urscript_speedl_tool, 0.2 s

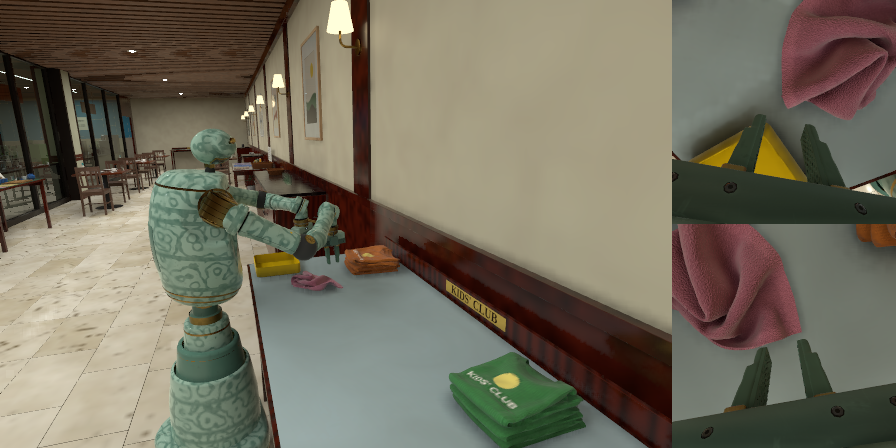R -28 535 1590, 6 100 2, 92 -6 38, 29. L -160 529 1726, 5 100 4, -49 6 -87, 38. Base. Camera 659, -1 23 97, 100 3 0

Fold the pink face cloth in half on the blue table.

speedl(in_tool([0.017, -0.002, 0.033, 0.16, -0.02, -0.02]), a=5) # right
rq_move(189) # right
speedl(in_tool([-0.054, 0.006, 0.026, -0.15, -0.08, -0.40]), a=5) # left
rq_move(167) # left
set_base([0.000, 0.000, 0.00])
